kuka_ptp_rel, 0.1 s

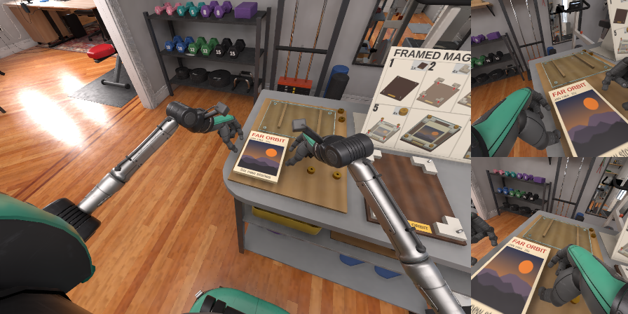R joints 33 15 -36 101 19 -68 52, 547 15 851, 3 45 -89, 100 -2 2, 27, tips 15 17 124, 15 76 125, 6 43 74, -10 40 66, -22 39 60. L joints 24 38 -17 103 49 -62 30, 551 186 852, 0 -46 -89, -100 1 -1, 27, tips 15 -18 124, 15 -76 125, 6 -43 75, -10 -40 66, -21 -39 60. Torso joints 246. Base. Head 19 42. Camera 131 28 1295, 61 25 -75, 33 -94 -4

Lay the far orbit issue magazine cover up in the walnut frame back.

R: PTP_REL {A1 -0.43, A2 -0.12, A3 -0.19, A4 -0.45, A5 -0.35, A6 0.85, A7 0.03}
R: GRIP(27.1)
L: PTP_REL {A1 -0.27, A2 -0.23, A3 -0.22, A4 -0.38, A5 -0.25, A6 0.58, A7 -0.21}
L: GRIP(27.1)
